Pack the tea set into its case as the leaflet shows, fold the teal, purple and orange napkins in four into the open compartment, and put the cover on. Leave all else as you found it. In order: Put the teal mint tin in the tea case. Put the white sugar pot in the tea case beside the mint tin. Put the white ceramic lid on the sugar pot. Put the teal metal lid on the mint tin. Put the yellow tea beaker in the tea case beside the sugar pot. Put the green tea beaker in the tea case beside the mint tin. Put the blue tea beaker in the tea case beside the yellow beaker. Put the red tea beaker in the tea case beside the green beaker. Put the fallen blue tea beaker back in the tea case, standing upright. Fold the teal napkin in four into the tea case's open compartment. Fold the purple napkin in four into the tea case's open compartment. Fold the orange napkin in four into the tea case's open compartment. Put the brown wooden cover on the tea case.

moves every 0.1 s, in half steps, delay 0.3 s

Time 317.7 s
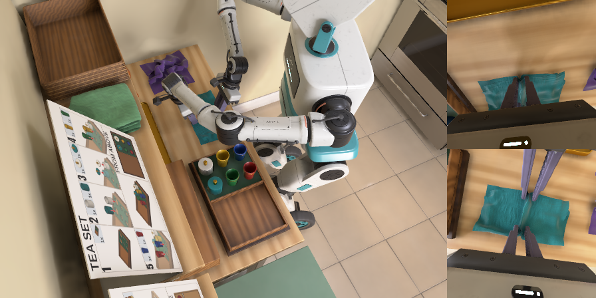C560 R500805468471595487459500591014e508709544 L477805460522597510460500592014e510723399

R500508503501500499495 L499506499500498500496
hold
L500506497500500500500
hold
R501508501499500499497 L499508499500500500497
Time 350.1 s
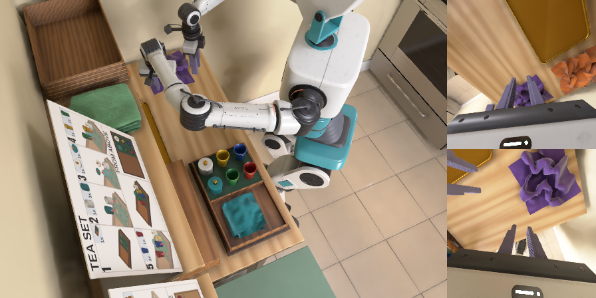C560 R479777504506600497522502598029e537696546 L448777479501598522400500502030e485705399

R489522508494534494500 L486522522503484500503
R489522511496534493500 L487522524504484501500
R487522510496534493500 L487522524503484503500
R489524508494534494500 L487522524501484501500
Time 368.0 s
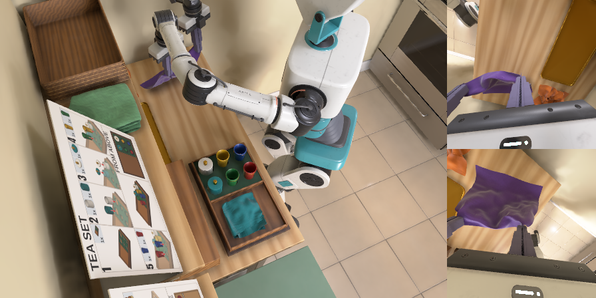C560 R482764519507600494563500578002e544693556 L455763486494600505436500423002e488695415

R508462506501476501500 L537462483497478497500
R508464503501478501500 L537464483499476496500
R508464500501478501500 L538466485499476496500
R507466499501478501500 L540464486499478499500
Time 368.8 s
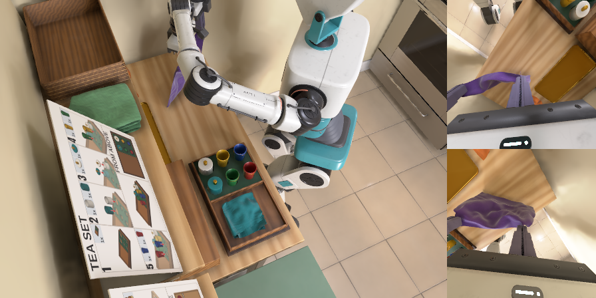C560 R485747520505600499533500594002e547685557 L471747479497600501467500406002e491684406

R509468497501478504500 L541466488499478499500
R507468496501480504500 L540468489499478499500
R506472497501482501500 L533474490500482497500
R504478499501486501500 L526478492500486497500
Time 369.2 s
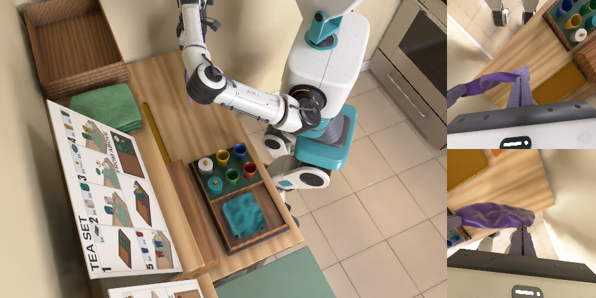C560 R487740520502600500516500599002e550682558 L480740477499600501483501401002e493678403

R503486497501490501500 L518484496499490499500
R503492500500494500500 L511492497499494499500
Re504492499
L501498499
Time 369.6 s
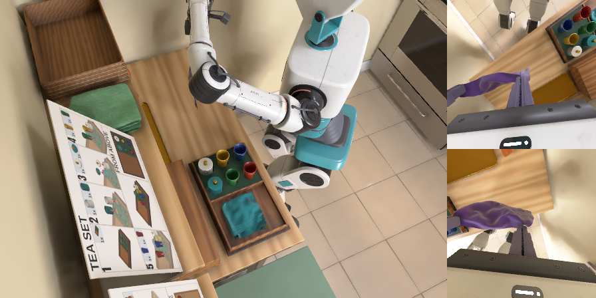C560 R488734519500600501504499600002e551680558 L486734475500600500496500400002e495674400

hold
L500500500
hold
hold
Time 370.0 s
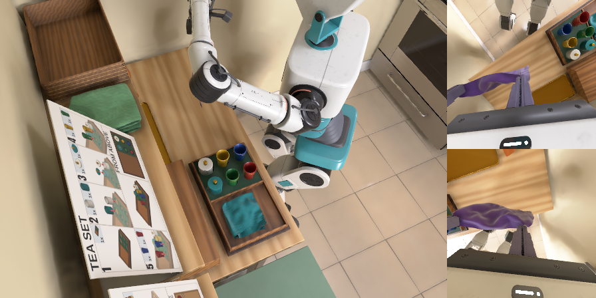C560 R488734519500600501502499600002e552678557 L487733474500600500498500400002e496673400

hold
hold
hold
hold
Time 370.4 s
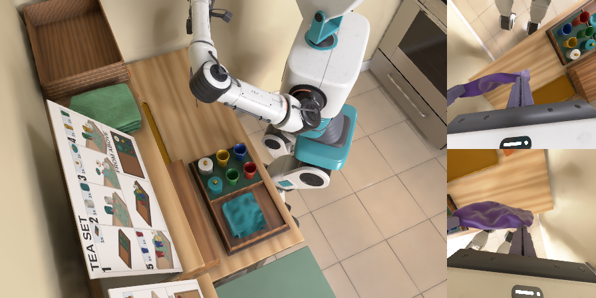C560 R488734519500600501502499600002e552678557 L487733474500600500498500400002e496673400

hold
hold
hold
hold
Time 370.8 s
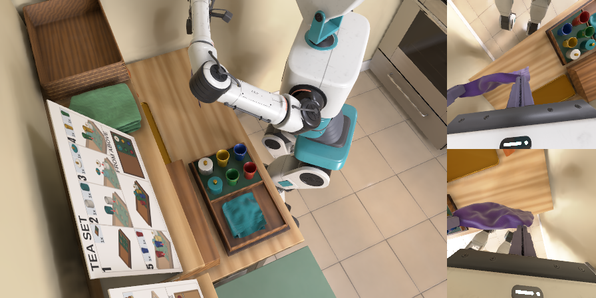C560 R488734519500600501502499600002e552678557 L487733474500600500498500400002e496673400

hold
hold
hold
hold
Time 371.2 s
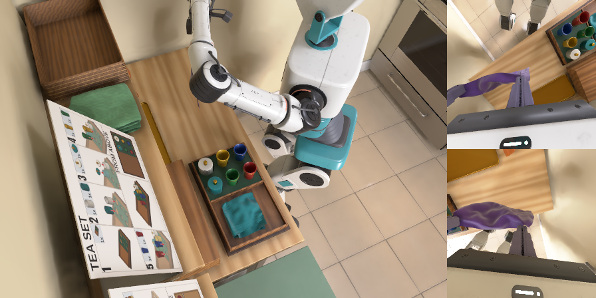C560 R488734519500600501502499600002e552678557 L487733474500600500498500400002e496673400

hold
hold
hold
hold
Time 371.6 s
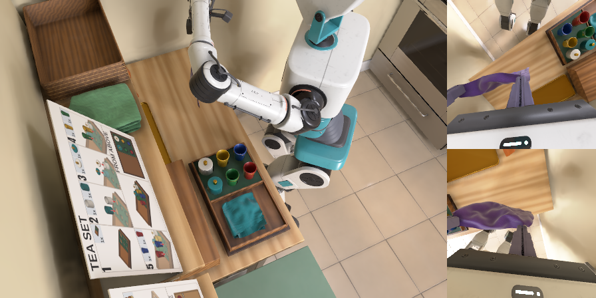C560 R488734519500600501502499600002e552678557 L487733474500600500498500400002e496673400

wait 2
R504498501 L504500501
R507498504 L508500506
R515498510499498501500 L515498510
R524500513 L524498513
R532498519 L532500516501498501500
R538498522 L538500519
R541498524 L542498523
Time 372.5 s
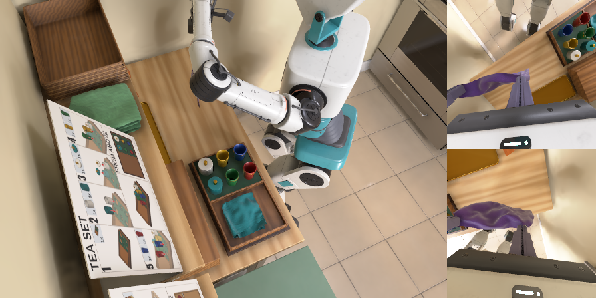C560 R490733520500600500502500600002e553678559 L489733475500600500498500400002e496673401

R542498526 L544498524
R544498524 L544500522
R542498523 L541500519
R534498520 L535498519
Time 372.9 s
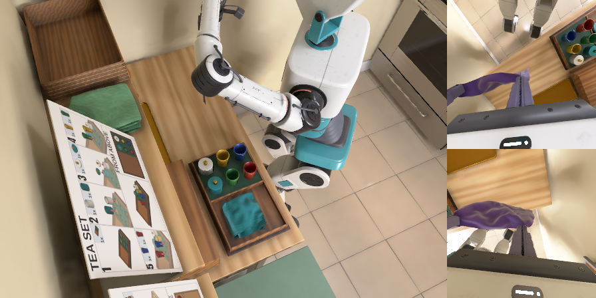C560 R498733525499600500501500600002e560679566 L497733480499600500499500400002e497671404

R527498516 L527498516
R518500510 L518500510
R511500506 L511500506
R506500503 L506500503
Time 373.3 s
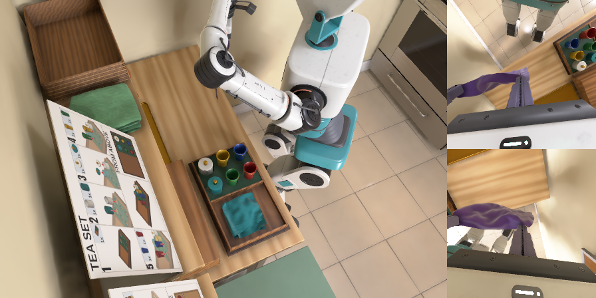C560 R507733530499600500502500600002e567679573 L506733484499600500499500400002e499669409

hold
hold
hold
B500500503
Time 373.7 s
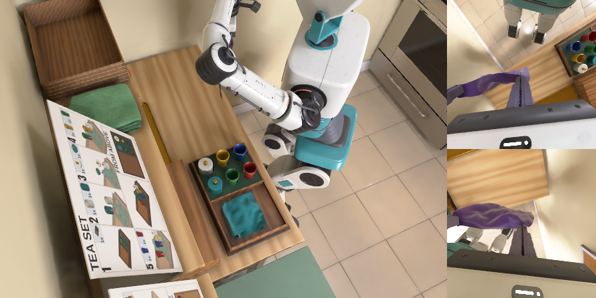C560 R510733531500600500501500600002e570680574 L509733486500600500499500400002e500668411

B500500514
B500500529
L500500497 B500500544
R497500497 B500500556
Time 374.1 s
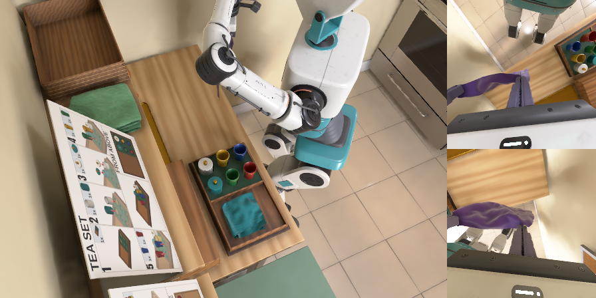C560 R509733531500600500501500600002e569680574 L509733485500600500499500400002e500668411

Re503494497 L499500499 B500500565
L499500499 B500500569
B500500569
R501500499 B500500566
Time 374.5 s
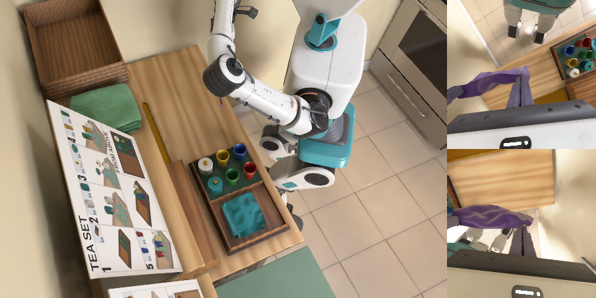C560 R500733520500600500489500599002e555680570 L505733474500600500511500401002e506668399

B500500558
B500500547
R500500503499500501500 B500500533
B500500517
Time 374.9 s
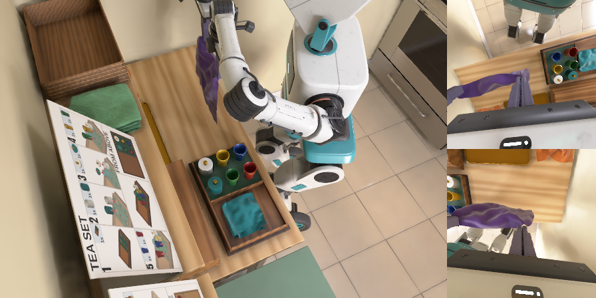C560 R490733501500600500471500596002e532679559 L503733457500600501529501404002e519669381

R501500504 L500500503
hold
hold
hold
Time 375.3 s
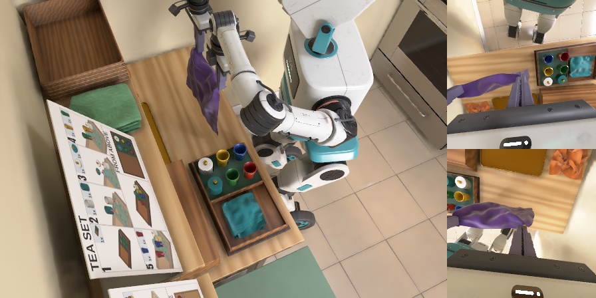C560 R485733487499600500459500591002e521679552 L503733445500600501541501409002e527669374

hold
hold
hold
hold
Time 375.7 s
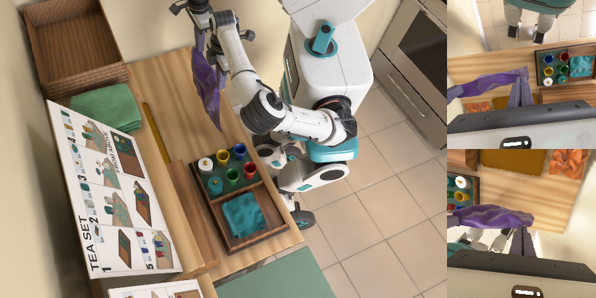C560 R485733488499600499459500591002e522679552 L503733446500600500541500409002e527668374

hold
hold
hold
hold
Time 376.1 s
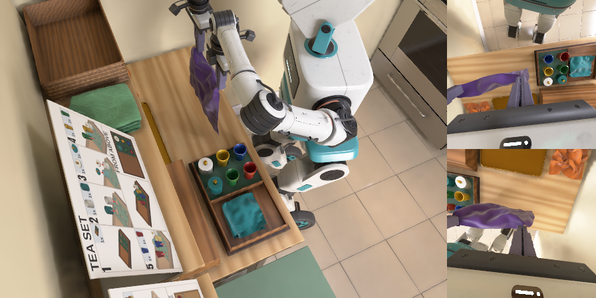C560 R485733488499600500459500591002e522679552 L503733446500600500541500409002e527668374

hold
hold
hold
hold
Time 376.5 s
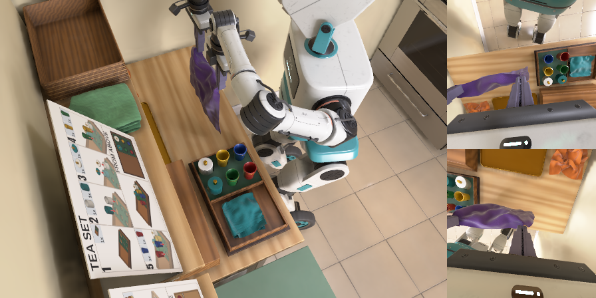C560 R485733488499600500459500591002e522679552 L503733446500600500541500409002e527668374

hold
hold
hold
hold
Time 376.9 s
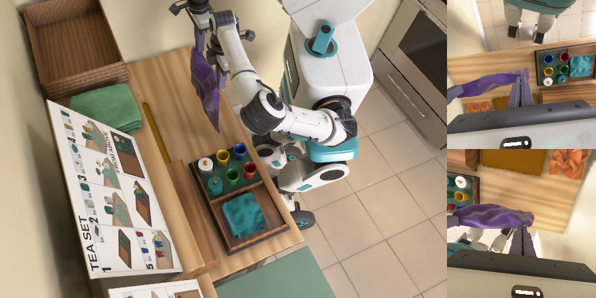C560 R485733488499600500459500591002e522679552 L503733446500600500541500409002e527668374

R501502501 L501502501
R504506504 L506506503
R511510509 L511510506
R515514513 L515514510
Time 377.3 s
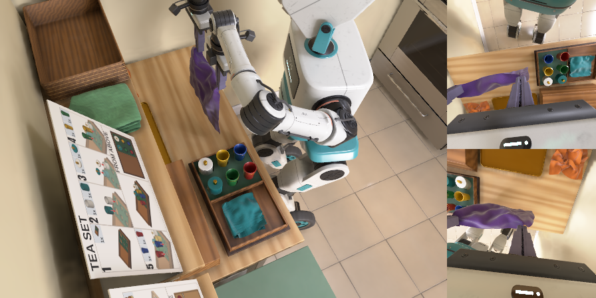C560 R485733488499600500459500591002e522679552 L503733446500600500541500409002e527668374

R518520516 L521520513
R521524519 L525524514
R522526520 L524524516
R520526517501502499500 L521524513
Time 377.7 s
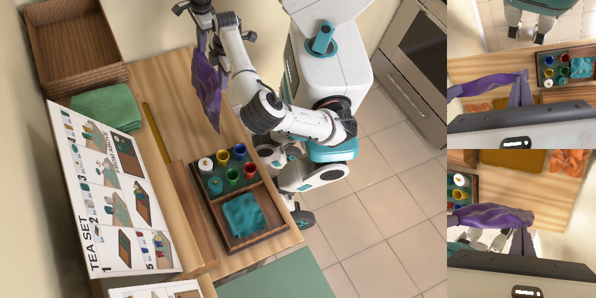C560 R487735489499600500459500591002e523680555 L506735447499600500541500409002e527669374

R513524513 L514524509
R503522506500500500500 L504522504500502500500
R494520500 L494520500
R486518494499500501500 L486518494499500501500
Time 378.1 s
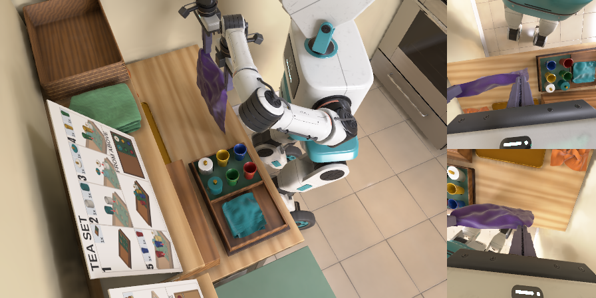C560 R491740493499600500460500591002e525683560 L511740450499600500541500409002e526669376

R480516491499500504500 L479516490497500503500
R476514490 L476514490499500504500
R475514488499500504500 L476514490499500504500
R475512488499500504500 L475512488499500504500
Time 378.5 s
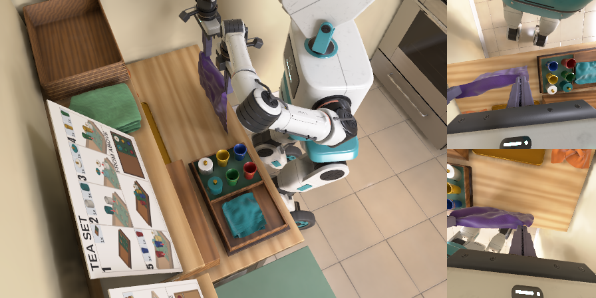C560 R491745494499600499460500592002e525685561 L510745450499600500540500408002e525671377

R475512488499500504500e493498490 L473512487499500504500
R475512488497500503500 L475512488499498504500
R477510491499500504500 L479510490
R482508493 L482508493500500503500
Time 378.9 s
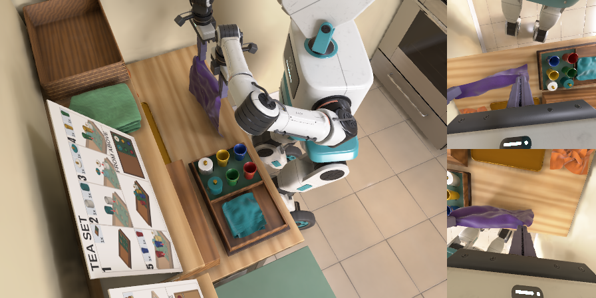C560 R485748491496600499460500592002e522687559 L505748448496600498540500408002e524672376

R489506494 L487506496
R493504496499500501500 L494504497499500501500
L496500499
hold
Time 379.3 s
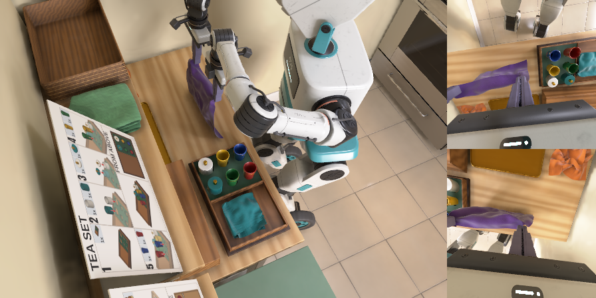C560 R480750489494600498460500592002e521687556 L500750445494600498541500409002e523674375

L500500500
hold
hold
hold
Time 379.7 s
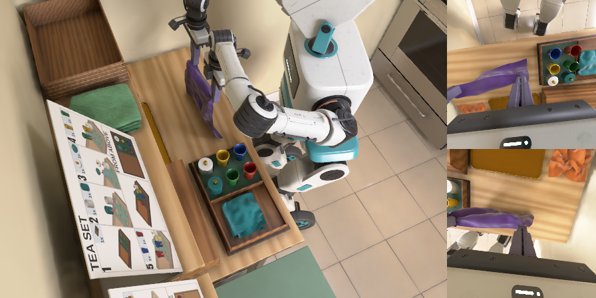C560 R480751489493600497460500592002e520687556 L499750445494600497541500409002e523674375

hold
hold
hold
hold
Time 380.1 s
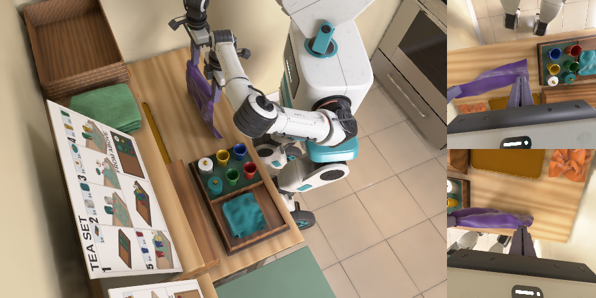C560 R480751489494600497460500592002e520687556 L499751445494600497541500409002e523674375

hold
hold
R496502499 L497500497
R493504496 L494502497
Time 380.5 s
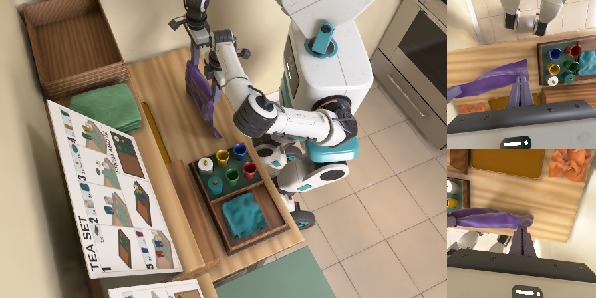C560 R480751489493600497460500592002e520687556 L499751445494600497541500409002e523674375

R489508494499498501500 L489508494500498500500
R482512493 L485512493499498501500
R475514491500498503500 L479516490500498503500
R472518488500496503500 L476518490500498503500
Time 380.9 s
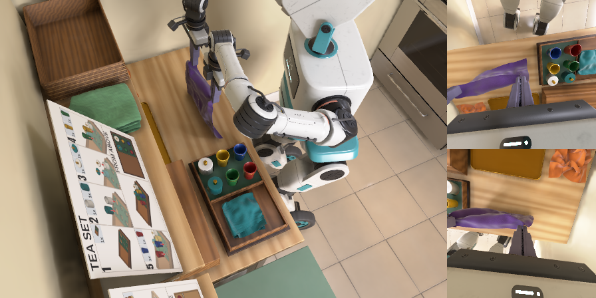C560 R479751488493600497460500592002e520687556 L498751445494600497541500409002e523674375

R469520486499496504500 L473520487499496504500
R468520487 L473520487
R468520487499498504500 L473522487499498504500
R469524486 L473522487499498504500
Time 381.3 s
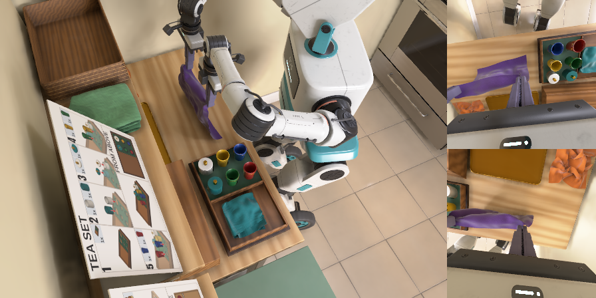C560 R474754486492600496458500591002e518689553 L494754443492600497542500409002e522676374

R472524486499496504500e489506483 L475524488
R472524486 L475526488497498503500
R472524486497498503500 L476526487499496504500
R472526488497498503500 L476526487499496504500
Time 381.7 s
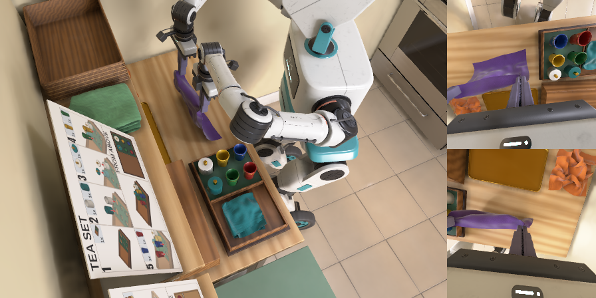C560 R466759483490599495456500590002e514692550 L487759440489599495544500410002e521678374

R470526487497498506500 L476526487
R472526486499498504500 L475524488499498504500
R472526486499498504500 L475526488499498504500
R472526486499498504500 L476526487499498504500
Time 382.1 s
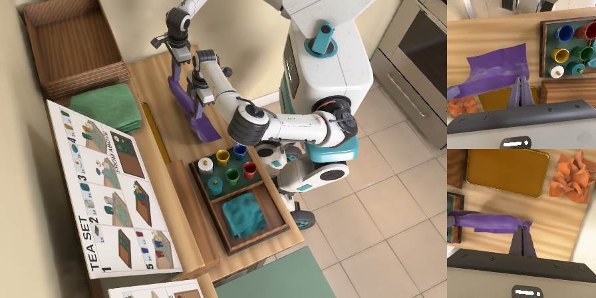C560 R460765480488599494455500589002e512694546 L482765437488599494546500411002e519681374

R472524486499498504500 L476524487497498503500
R473524487499498504500 L476524487499498504500
R477520488497498503500 L480522491
R483516491497498503500 L483516491500498503500
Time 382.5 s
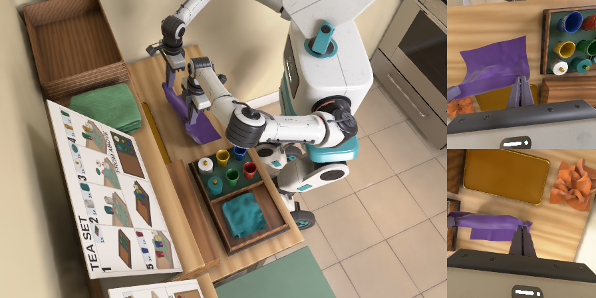C560 R454771477485599492453500588002e509698542 L477771434485599492547500412002e518684374

R487510493 L489510494499498501500
R493506496 L494506497
R496504499 L497504497
hold
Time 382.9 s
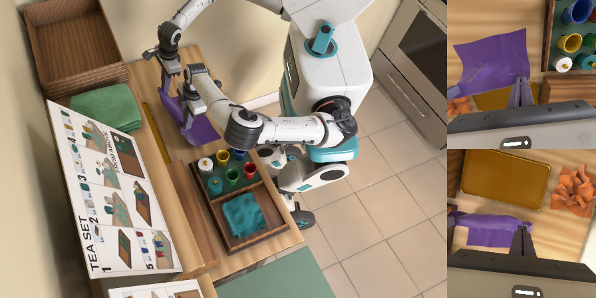C560 R449775475484598491452500588002e507701539 L473775432483598491548500412002e517687374

L500500500
hold
hold
hold
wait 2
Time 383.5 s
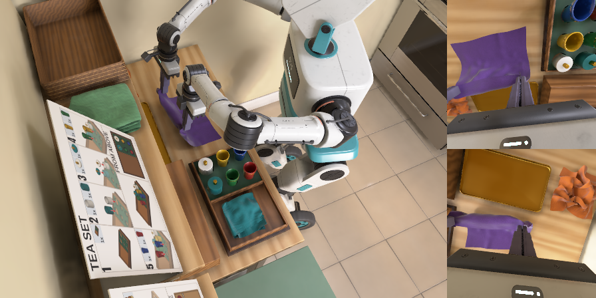C560 R449776474483598491452500588002e507702539 L472776432483598491548500412002e517688374

R503500500 L503500500e500494506
R504502501 L506502503
R510506504503498497500 L511506506503498497500
R515510510503496494500 L518510507503498494500
R520514512503496494500e503496506 L525514512503498494500
R522516514503498494500 L528516517503498494500
R527518516503498494500 L530518519503496494500
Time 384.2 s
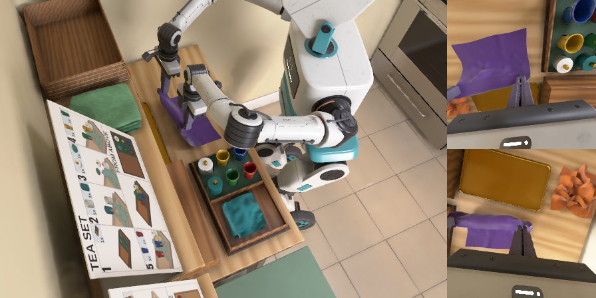C560 R450776475484598491452500588002e507702539 L473776432484598491549500413002e517687374

R527520516504498493500 L528520517504496493500
R525522517504498493500 L528522517504498493500
R524524516504498493500 L528522517503500494500
R524526516503498494500 L527524516503498494500
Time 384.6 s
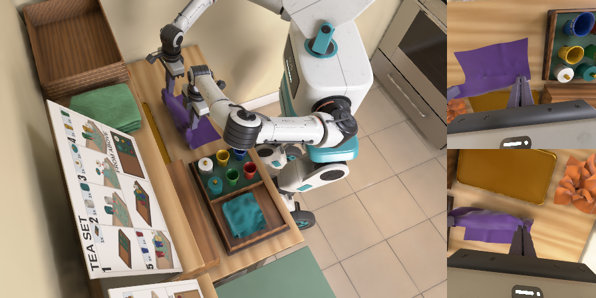C560 R455779478488599493450500586002e508702541 L479779436488599493550500414002e516689375

R522524514503498494500 L524526513503498494500
R520526514503500494500 L521526513503500494500
R518528513503500494500 L520528512503500494500
R517528511 L518528510
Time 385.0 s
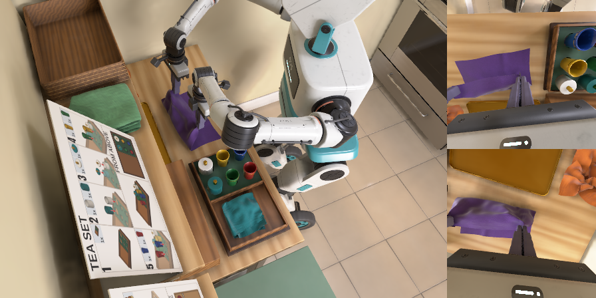C560 R460785481493600496448500586002e509703543 L485784439493600496552500414002e515691376

R515528510503500497500 L517528509503500497500
R514528509503500497500 L514528509503500497500
R513528507503500497500 L513528507501500496500
R510524507503500497500 L511526506501500496500
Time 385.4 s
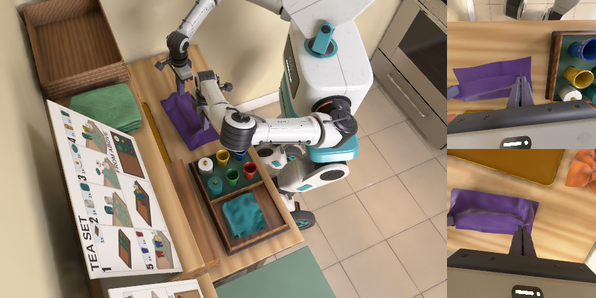C560 R464790484497600497448500586002e509706545 L490790442497600498552500414002e514695377

R508522506e499506499 L510522507
R507520504500500497500e500502500 L507518504501500499500
R506516503 L506516503
R503510503 L501510501
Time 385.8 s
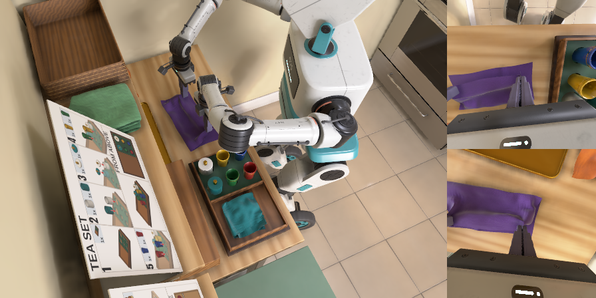C560 R467796486499600500448500586002e509709545 L492796443499600499552500414002e513698378

R501506501 L501506501
hold
hold
hold
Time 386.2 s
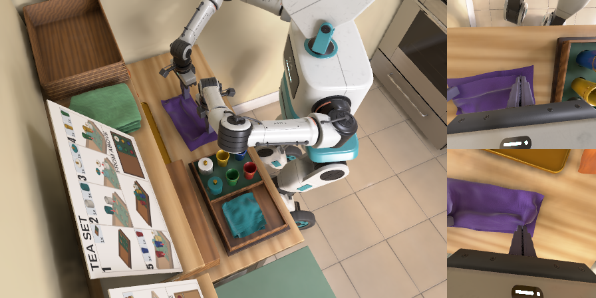C560 R468800486500600500448500586002e509709545 L494800444500600500552500414002e512700379

R500500500 L500502500
R500504500
R499506501 L501506499500498500500
R499508501500498500500 L503510500
R500510500 L503512500
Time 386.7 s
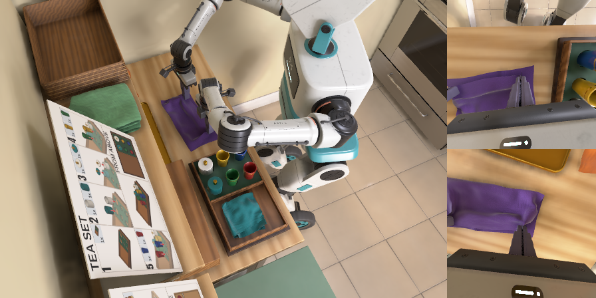C560 R468800486500600500448500586002e509710545 L494800444500600500552500414002e512701379

R500512500 L501510501
R500512500 L499510501
R501510499 L499510501
R501510499 L499510501
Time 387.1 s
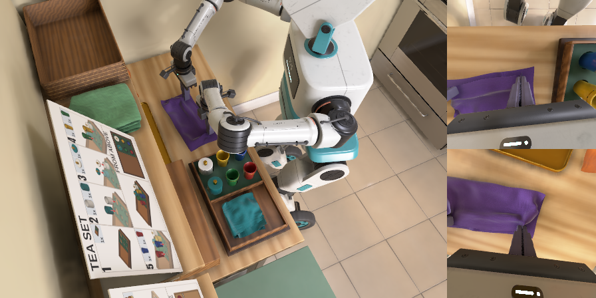C560 R468802486500600500448500585002e509711545 L494802444500600500552500415002e512702379

R501510499 L500508503
R501508499 L500506503
L499506501
R501506499
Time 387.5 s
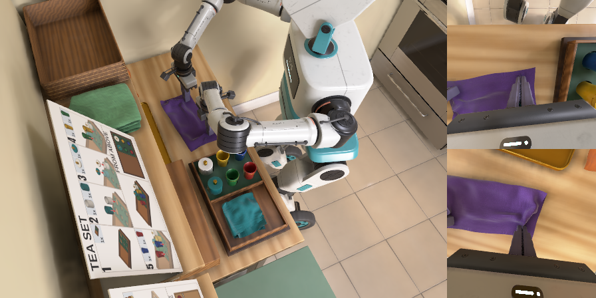C560 R468804486500600500448500585002e509712545 L494804445500600500552500415002e512703380

hold
hold
R501506499 L500504500
hold
L500502500
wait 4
L500504500
hold
hold
R500506500500500500510 L501504499501500499510
R500506500500500500506 L501504499501500499506
R500506503500500500507 L503504497500500500507
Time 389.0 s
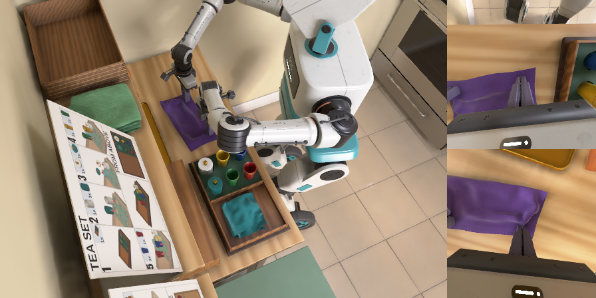C560 R468805486500600500448500585002e508712545 L494805445500600500552500415002e511703381

R499506504 L504504496
R497502503 L503502494500500500508
R497502503500500500505 L501500496
R499504504500500500508 L500502497500500500503
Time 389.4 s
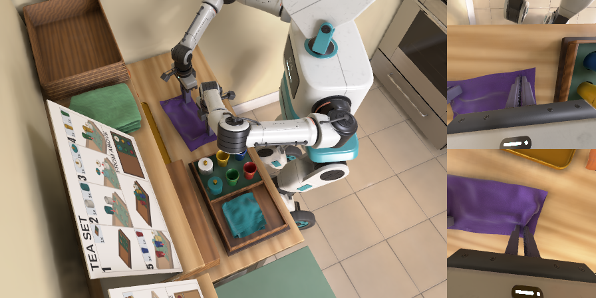C560 R468805486500600500448500585012e508712545 L494805445500600500552500415005e511703380

R499506504 L503504497
R499508504500500500503 L503504497500500500504
R497510506 L501506496
R497508506501500499504 L501506496500500500503
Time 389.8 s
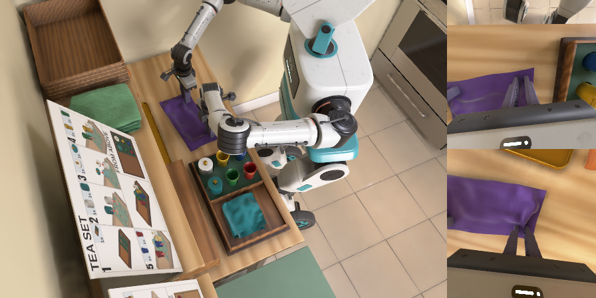C560 R468806487500600500448500585016e509713545 L494805444500600500552500415016e512703379

R497508506 L501508496
R499508504500500500503 L503508494499500499504
R499508507 L504506493
R499508504500500500503 L504506493500500497504
